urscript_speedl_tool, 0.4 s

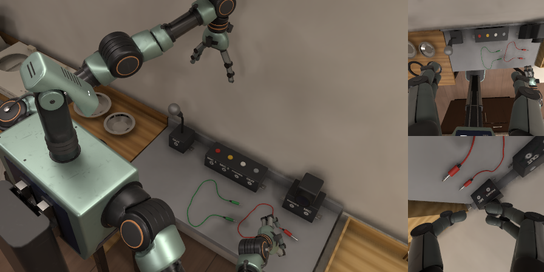R 334 1186 674, 51 61 60, -39 -46 80, 30, tips 0 -24 129, 12 23 130, -12 23 130. L 83 793 1039, -1 100 0, 77 0 -63, 126, tips 0 75 145, 12 -74 147, -12 -74 147. Base. Camera 1327, 5 73 68, 100 -7 0

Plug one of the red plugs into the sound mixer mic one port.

speedl(in_tool([0.023, -0.017, 0.037, 0.29, 0.31, 0.47]), a=5) # right
rq_move(194) # right
set_thumb([0.000, 0.000, 0.000]) # right
set_index([0.000, 0.000, 0.000]) # right
set_middle([0.000, 0.000, 0.000]) # right
speedl(in_tool([0.000, 0.000, 0.000, 0.00, 0.00, 0.00]), a=5) # left
rq_move(0) # left
set_thumb([0.000, 0.000, 0.000]) # left
set_index([0.000, 0.000, 0.000]) # left
set_middle([0.000, 0.000, 0.000]) # left
set_base([0.000, 0.000, 0.000])
